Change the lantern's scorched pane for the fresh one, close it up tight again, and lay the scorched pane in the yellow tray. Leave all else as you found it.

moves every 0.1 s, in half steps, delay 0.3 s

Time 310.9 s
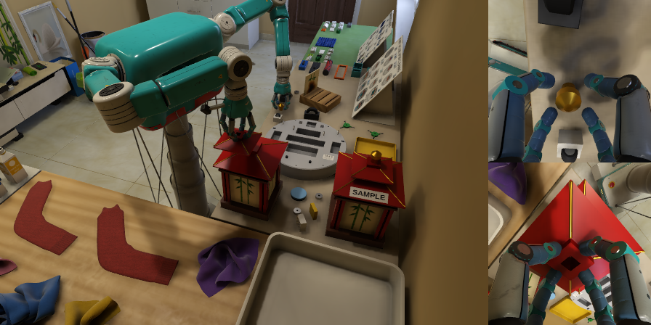C542 R495637438500600500536500593030t500479623i522500622m500522623r479500623e430596410 L541711593500600500586500550046t500530623i530500623m500470623r470500623e531602638

R500516502i474501486r527501485
R498502500i474502486r527502485
Ri474502486r527502485
Ri474502486r527502485
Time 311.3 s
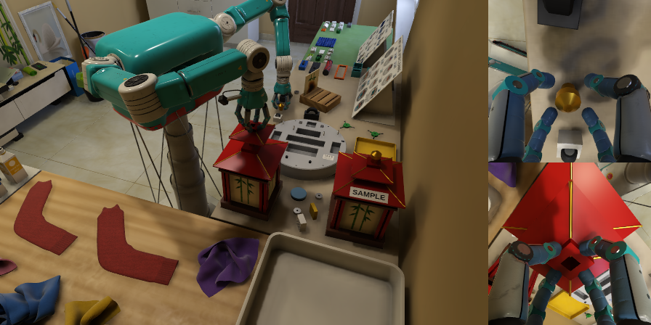C542 R503639447500600500536500593030t500479623i522500622m500522623r479500623e439597417 L541711593500600500586500550046t500530623i530500623m500470623r470500623e531602638

Ri474502486r527502485
R496498502i474502486r527502485
R496500502i474502486r527502485
R496500502i474502486r527502485
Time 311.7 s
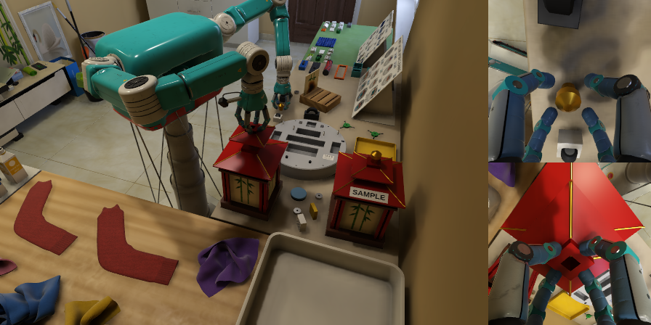C542 R503640446500600500536500593030t500479623i522500622m500522623r479500623e439597417 L541711593500600500586500550046t500530623i530500623m500470623r470500623e531602638

R494500502500498500500i474502486r527502485
R496502502i474502486r527502485
R498506500i474502486r527502485
R500508502i474502486r526502485
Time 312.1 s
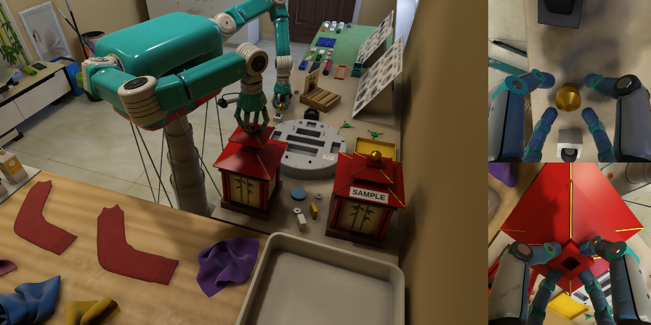C542 R503641447500600500536500593030t500479623i522500622m500522623r479500623e439598417 L541711593500600500586500550046t500530623i530500623m500470623r470500623e531602638

R500506502t500521488i474502486r526502485
R498506502i474502486r526502485
R498506500i474502486r526502485
R498506500i474502486r526502485
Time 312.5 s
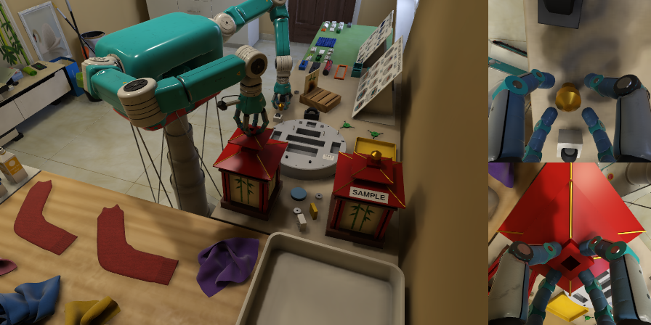C542 R503642447500600500536500593030t500479623i522500622m500522623r479500623e438599416 L541711593500600500586500550046t500530623i530500623m500470623r470500623e531602638

R498508502i474502486r526502485
R498508502i474502486r526502485
R498508500i474503486m500472485r526503486
R498508500i474503486r526503485
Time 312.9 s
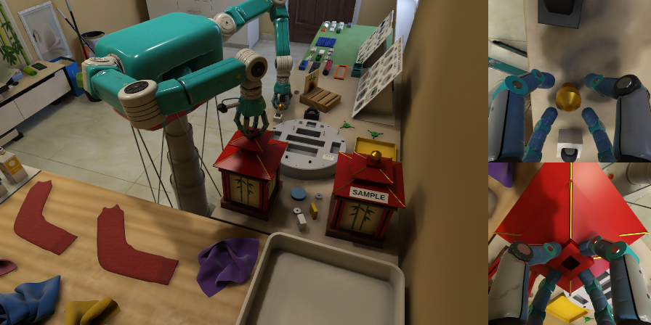C542 R503645447500600500536500593030t500479622i522500622m500522623r479500623e438600416 L541711593500600500586500550046t500530623i530500623m500470623r470500623e531602638

R498506502i474503486r526503485
R498506502i474503486r526503485
R498508500i474503486m500472484r526503485
R498508500i474503486r526503485
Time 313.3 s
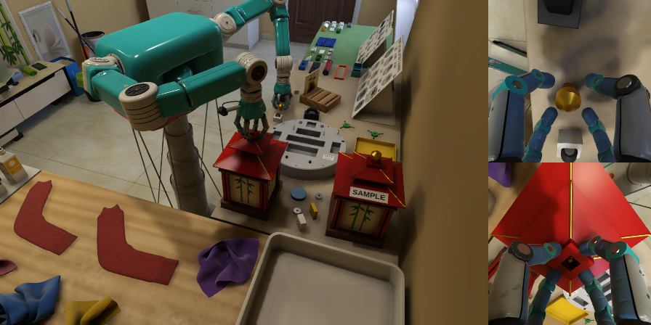C542 R503647447500600500536500593030t500479622i522500622m500522623r479500623e438601416 L541711593500600500586500550046t500530623i530500623m500470623r470500623e531602638

R498506502i474503486m500472485r526503485
R498506502i474503486r526503485
R498506500i474503486m500472484r526503485
R498504500i474503486r526503485
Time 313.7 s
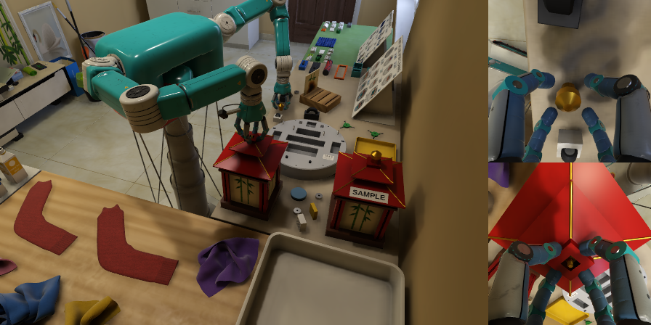C542 R503649447500600500536500593030t500479622i522500622m500522623r479500623e438603416 L541711593500600500586500550046t500530623i530500623m500470623r470500623e531602638

R498496502i474503486m500472485r526503485
Ri474503486r526503486
Ri474503486r526503485
Ri474503486r526503486
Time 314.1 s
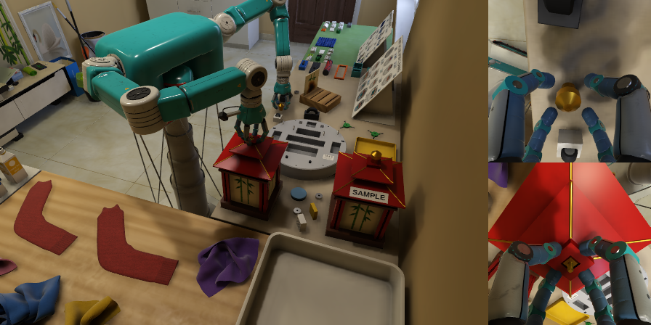C542 R503651447500600500536500593030t500479622i522500622m500522623r479500623e438604415 L541711593500600500586500550046t500530623i530500623m500470623r470500623e531602638

Ri474503486r526504485
Ri474504486r526504485
Rt500519490i476502488m500475487r524502488 Lt500499500i499500500m500502500r501500500
Rt500509496i489502495m500488495r512502495 Lt500495500i495500500m500506500r504500500
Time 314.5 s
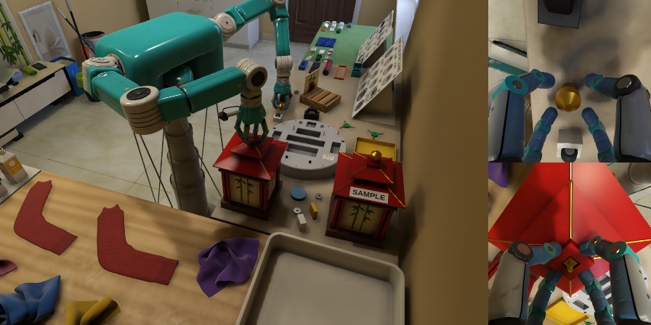C542 R503651447500600500536500593030t500479622i522500622m500522623r479500623e438604415 L541711593500600500586500550046t500530623i530500623m500470623r470500623e531602638

Rt500499500i501500500m500500501r500500501
R498498500t500498500i502500500m500502500r498500500 Lt500495500i495500500m500506499r504500500
Rt500498500i503500500m500503500r497500500 Lt500495500i495500500m500506499r504500500
R498498500t500497500i503500500m500504500r497500500 Lt500495500i495500500m500506500r504500500
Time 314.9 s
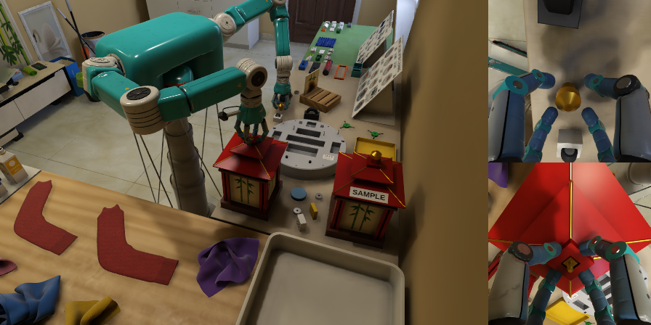C542 R503651447500600500536500593030t500479623i523500622m500522623r479500623e438604415 L541711593500600500586500550043t500529623i529500623m500472623r471500623e531602638

Rt500493500i507500501m500507500r492500500 Lt500495500i495500500r504500500
Rt500493500i505500501m500508500 Lt500495500i495500500m500505500r504500500
Rm500505500 Lt500495500i495500500m500506500r504500500
Ri502500500m500502500 Lt500501500i495500500m500501499r504500500
